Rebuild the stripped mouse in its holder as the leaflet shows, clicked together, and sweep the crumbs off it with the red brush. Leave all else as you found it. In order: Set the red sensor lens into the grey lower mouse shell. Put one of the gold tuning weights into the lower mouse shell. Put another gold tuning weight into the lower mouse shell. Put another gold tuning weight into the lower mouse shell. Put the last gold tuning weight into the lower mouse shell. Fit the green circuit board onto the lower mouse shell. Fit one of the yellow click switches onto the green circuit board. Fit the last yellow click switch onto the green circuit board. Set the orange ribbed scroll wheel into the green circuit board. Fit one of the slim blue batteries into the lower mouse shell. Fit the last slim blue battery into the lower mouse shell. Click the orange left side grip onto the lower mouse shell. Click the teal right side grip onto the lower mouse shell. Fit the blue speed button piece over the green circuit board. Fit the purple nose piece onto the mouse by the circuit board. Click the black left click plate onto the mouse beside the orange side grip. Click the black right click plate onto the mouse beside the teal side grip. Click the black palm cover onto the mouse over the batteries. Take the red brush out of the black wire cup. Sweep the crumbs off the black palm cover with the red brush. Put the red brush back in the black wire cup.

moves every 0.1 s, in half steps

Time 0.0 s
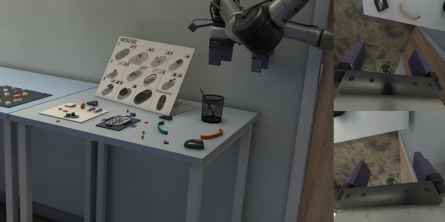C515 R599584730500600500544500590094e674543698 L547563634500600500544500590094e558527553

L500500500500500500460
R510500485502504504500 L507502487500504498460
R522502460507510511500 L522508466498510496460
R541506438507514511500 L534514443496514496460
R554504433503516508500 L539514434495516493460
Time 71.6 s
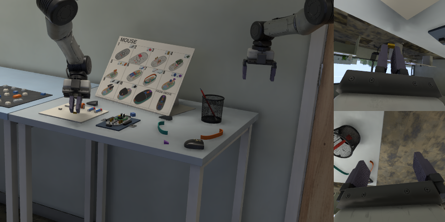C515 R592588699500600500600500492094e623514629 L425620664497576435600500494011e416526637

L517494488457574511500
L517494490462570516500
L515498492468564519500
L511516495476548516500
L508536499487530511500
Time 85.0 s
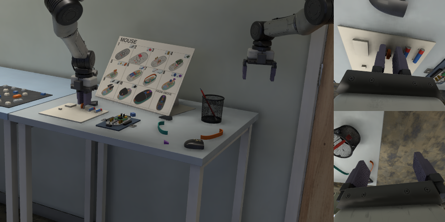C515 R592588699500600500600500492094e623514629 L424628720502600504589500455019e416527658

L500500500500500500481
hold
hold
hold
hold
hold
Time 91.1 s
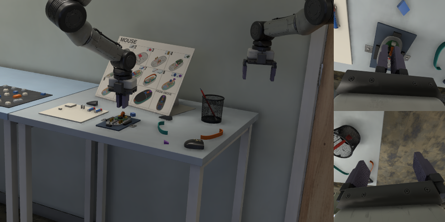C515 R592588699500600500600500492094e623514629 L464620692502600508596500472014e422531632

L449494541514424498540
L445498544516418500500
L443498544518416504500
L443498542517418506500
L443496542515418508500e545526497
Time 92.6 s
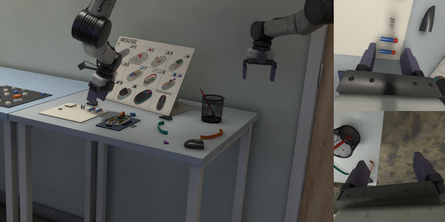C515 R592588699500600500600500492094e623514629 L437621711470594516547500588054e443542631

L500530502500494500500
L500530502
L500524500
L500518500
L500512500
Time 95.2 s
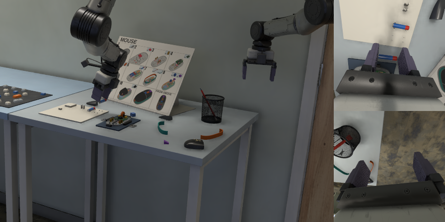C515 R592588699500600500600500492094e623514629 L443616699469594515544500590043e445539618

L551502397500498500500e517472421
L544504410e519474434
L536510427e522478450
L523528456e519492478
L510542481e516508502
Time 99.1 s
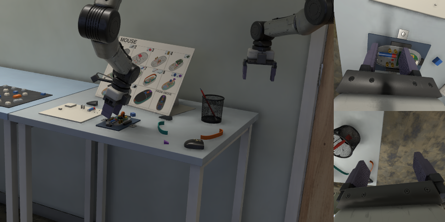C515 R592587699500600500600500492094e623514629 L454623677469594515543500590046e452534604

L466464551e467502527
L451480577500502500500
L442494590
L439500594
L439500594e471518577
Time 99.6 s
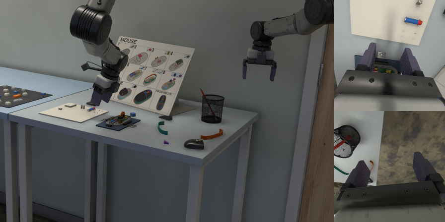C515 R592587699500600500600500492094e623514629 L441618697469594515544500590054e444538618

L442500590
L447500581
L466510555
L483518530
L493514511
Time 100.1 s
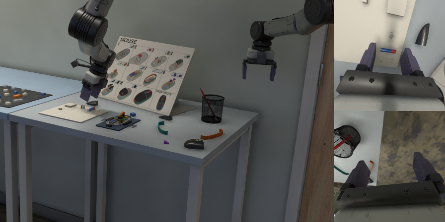C515 R592587699500600500600500492094e623514629 L429620715469594515544500590054e440541634

L498506504500502500500
hold
hold
hold
hold
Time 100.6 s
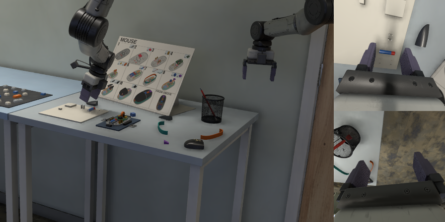C515 R592588699500600500600500492094e623514629 L429621715469594515544500590054e440541635

L500514498
L502530500
L502532500
L502526500
L500518498
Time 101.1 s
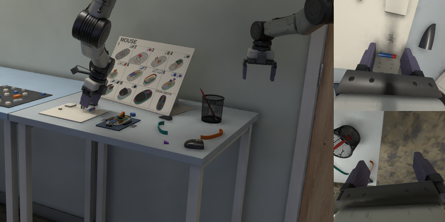C515 R592587699500600500600500492094e623514629 L429627715469594515544500590054e442543637

L500512500
hold
hold
L500500500500500500460
L500500500500500500460
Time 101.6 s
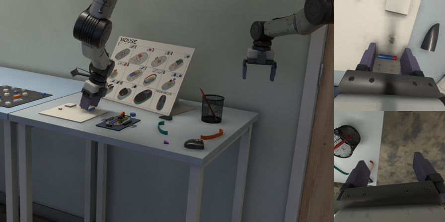C515 R592588699500600500600500492094e623514629 L429629715469594515544500590053e443543638

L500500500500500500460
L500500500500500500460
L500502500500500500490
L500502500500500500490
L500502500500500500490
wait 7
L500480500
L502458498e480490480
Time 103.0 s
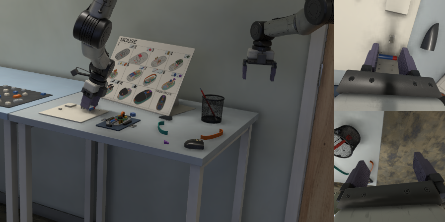C515 R592588699500600500600500492094e623514629 L429627715469594515545500590043e442543637

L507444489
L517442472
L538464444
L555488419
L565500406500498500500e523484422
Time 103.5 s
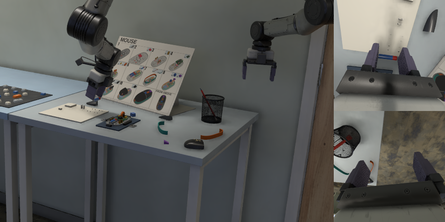C515 R592588699500600500600500492094e623514629 L437616704469594515545500590037e442539623

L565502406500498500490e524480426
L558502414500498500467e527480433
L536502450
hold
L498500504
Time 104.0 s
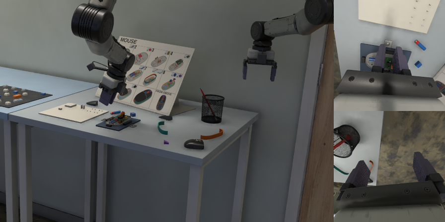C515 R592588699500600500600500492094e623514629 L449616687469594515543500590014e447535610

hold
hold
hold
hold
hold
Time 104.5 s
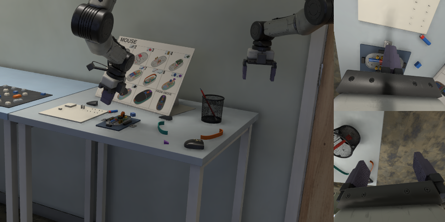C515 R592588699500600500600500492094e623514629 L449616687469594515543500590000e447535610

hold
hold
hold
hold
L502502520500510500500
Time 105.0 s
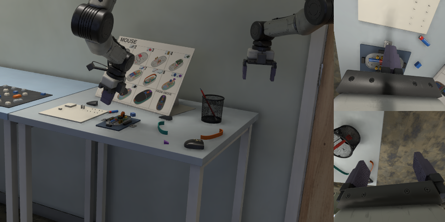C515 R592588699500600500600500492094e623514629 L449616687469594515543500590000e447535610

L505502547500522500500
L508504575500532500500
L510506592500540500500
L511506600500546500500
L512506594500544498500e473512580
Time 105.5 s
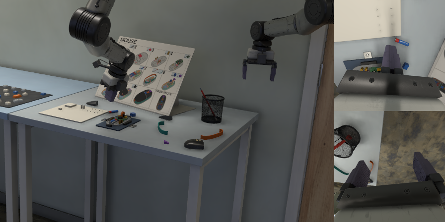C515 R592588699500600500600500492094e623514629 L451618708475594524569501572000e442540625

L509520565500532498500e483508563
L502530534500516500540
L503522512500506500540
L502508504500502500540
L500500500500500500540
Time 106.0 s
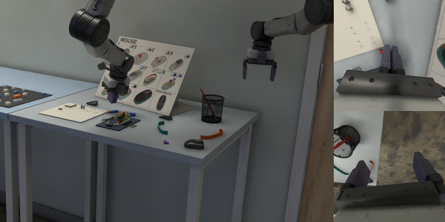C515 R592588699500600500600500492094e623514629 L452622718479594527580500560007e441542635

L500500498500500500540
L500500498500500500537
hold
hold
hold
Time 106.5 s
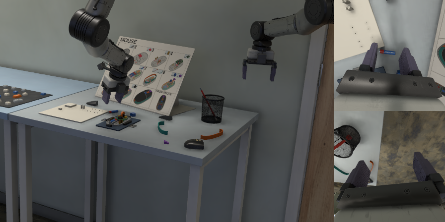C515 R592588699500600500600500492094e623514629 L452622717479594527580500560048e441542635

hold
hold
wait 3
L500516500500502498500
L500532500
L500532500500502500500
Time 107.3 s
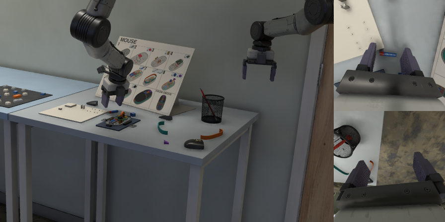C515 R592588699500600500600500492094e623514629 L452627717480594528581500559053e441542636

L500524500
L500518500
L500512502
hold
hold
L500500500500500500460
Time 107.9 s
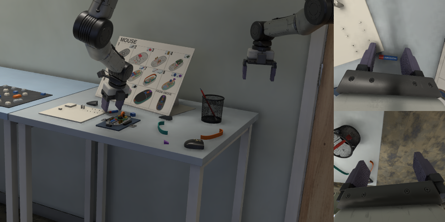C515 R592588699500600500600500492094e623514629 L452630717480594528581500559053e443543638

L500502500500500500460
L500502500500500500460
hold
L500500500500500500460
L500500500500500500460
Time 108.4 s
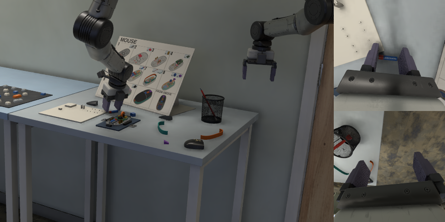C515 R592588699500600500600500492094e623514629 L452631717480594528581500559044e443543638

L500500500500500500490
L500500500500500500490
L500500500500500500490
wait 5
L500480498
L500456498500502500500
L501438494500510500500
L503432488500524500500e448472474
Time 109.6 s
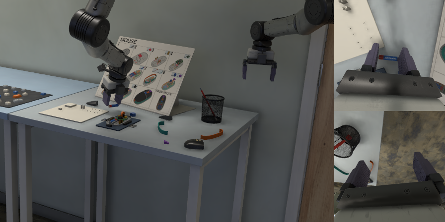C515 R592588699500600500600500492094e623514629 L452624717481594528582500557043e440541634

L509456473500550500500e432460477
L514486459500572500500e425454486
L517500452500582500500
L515502451500586498500
L515500451500586498500
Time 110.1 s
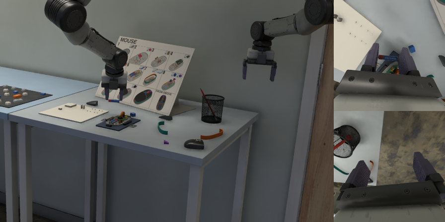C515 R592588699500600500600500492094e623514629 L456616706502594534600500495043e421529631

L516500449500586500500
L516502449498584500500
L516502449498584500500
L514500449500584500500
L514500447500584500500
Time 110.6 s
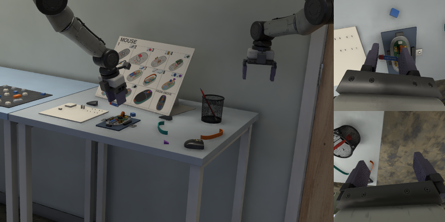C515 R592588699500600500600500492094e623514629 L460616692526594522565500424043e407518639

L514500447498584500500
L514500447498586500500
L512500447500586500500
L512500447500584500500e490484559
L509502453500576500500
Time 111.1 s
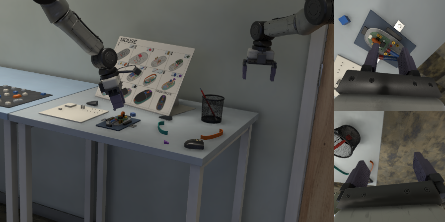C515 R592588699500600500600500492094e623514629 L464616677534594497491500400043e401512653

L506506460500564500500
L505526472498542500500
L503544488498520500500
L502538498500508500500
L500520500
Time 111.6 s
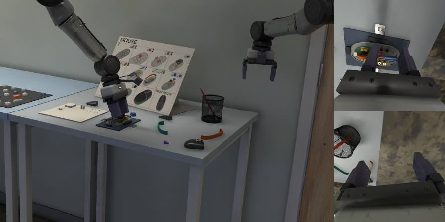C515 R592588699500600500600500492094e623514629 L465623671531594485458500409043e404515662

hold
hold
hold
hold
hold
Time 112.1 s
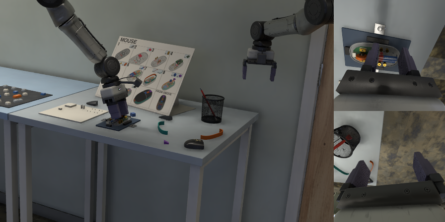C515 R592588699500600500600500492094e623514629 L465624671531594485457500410043e405515662

hold
hold
hold
hold
hold
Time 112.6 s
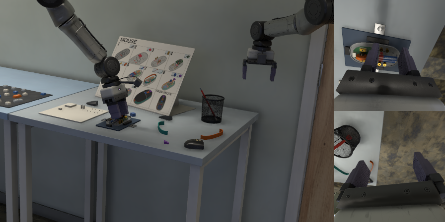C515 R592588699500600500600500492094e623514629 L465624671531594485457500409043e405515662

hold
hold
L500504498500502502500
L500508498498504502500
L500510500
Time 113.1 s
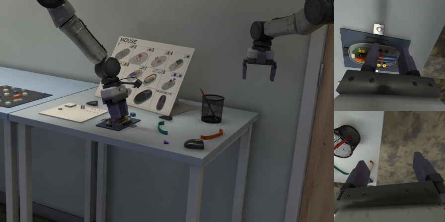C515 R592588699500600500600500492094e623514629 L465625671530594485457499410043e405516663

L500510502
L500510498
L500510498
L500510500
L500512500
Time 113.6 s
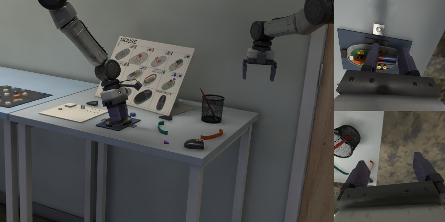C515 R592588699500600500600500492094e623514629 L465627671530594484456499410043e406517664

L500516498
L500516498
L500516498
hold
hold
L500508498
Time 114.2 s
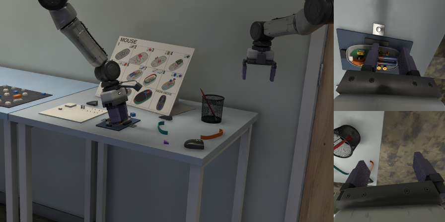C515 R592588699500600500600500492094e623514629 L465628671530594485456499410043e407518663

L500502498498500500510
L500502498498500500503
hold
hold
hold
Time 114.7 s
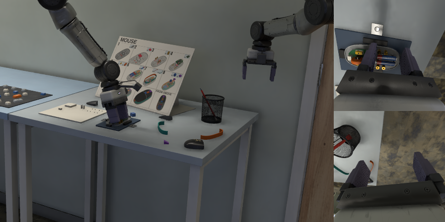C515 R592588699500600500600500492094e623514629 L465628670530594484456499410053e407517663

L503502506
hold
hold
hold
hold
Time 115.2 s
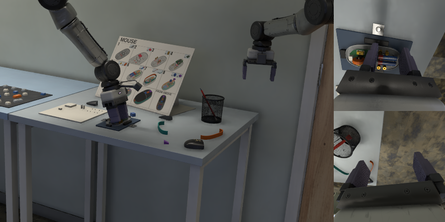C515 R592588699500600500600500492094e623514629 L465628671530594484456499410046e407517664

hold
hold
hold
hold
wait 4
L500482500
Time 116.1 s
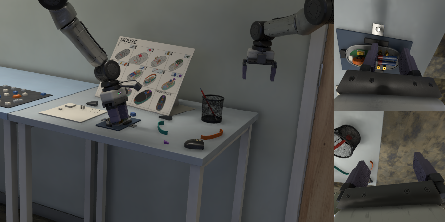C515 R592588699500600500600500492094e623514629 L465628671530594484456499410046e407517664

L506464499500498502474
L529456495503488506500
L558458488505476513500
L590474484508462521500
L611494482509450529500
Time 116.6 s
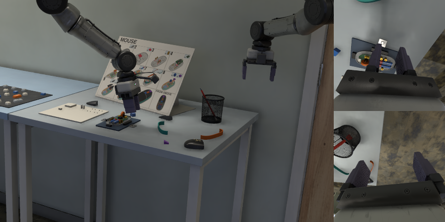C515 R592588699500600500600500492094e623514629 L480618669520598493477498403028e408520653

L623502479507446531500
L623502477505446531500
L619500477501446532500e624580473
L620500473497446532500
L619500475495448532500
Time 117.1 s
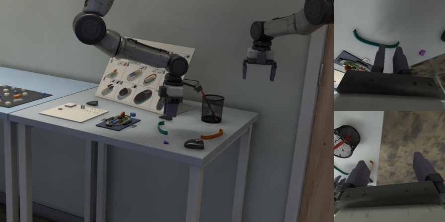C515 R592587699500600500600500492094e623514629 L513618663492600497528499404020e439542643

L622498471491448531500
L622498471487448529500
L620498471485448527500
L608498472483452522500
L591504476484460518500e616496503
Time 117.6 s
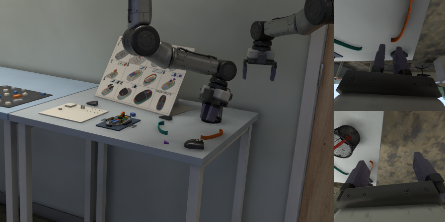C515 R592587699501600500600499492094e623514629 L545618655474593474570500428020e481550638

L556522484491476511500
L525536495496490504500
L504528498
hold
hold
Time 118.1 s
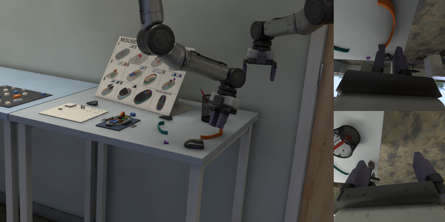C515 R592587699500600500600500492094e623514629 L550623654473591469575500434020e493549641

hold
hold
hold
L500514500502498500500
L500526500
L500526500
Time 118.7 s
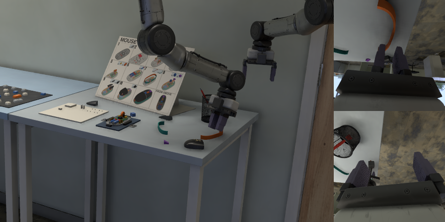C515 R592588699500600500600500492094e623514629 L550626654473591469576500434020e494549641

L500520500
L500514500
L500510502
hold
hold
